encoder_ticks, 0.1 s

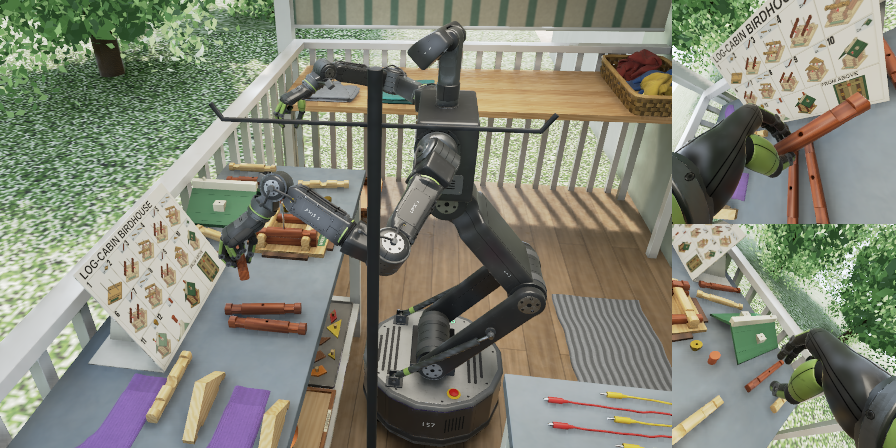R joints 84 61 -68 103 84 -56 9, 550 -218 234, 19 15 -97, 81 54 24, 36, tips 15 21 125, 24 72 125, 7 73 125, -10 41 66, -21 39 60. L joints 38 65 -15 97 49 -87 35, 502 490 159, 0 1 -100, -90 -43 0, 18, tips 15 -31 124, 24 -64 125, 7 -64 125, -10 -43 56, -22 -41 51. Torso joints 385. Base. Camera 60 1535 942, 16 -83 -53, -98 -17 -3
3001,2737,1278,3217,3003,1406,2154,36,15,21,125,24,72,125,7,73,125,-10,41,66,-21,39,60,2485,2792,1876,3157,2610,1055,2443,18,15,-31,124,24,-64,125,7,-64,125,-10,-43,56,-22,-41,51,385,0,0,2048

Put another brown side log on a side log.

3001,2737,1278,3217,3003,1406,2154,36,15,22,125,24,72,125,6,73,125,-10,41,65,-21,39,60,2533,2763,1861,3142,2653,1062,2342,3,19,-59,112,22,-49,120,6,-50,119,-10,-44,56,-21,-41,51,385,0,0,2048
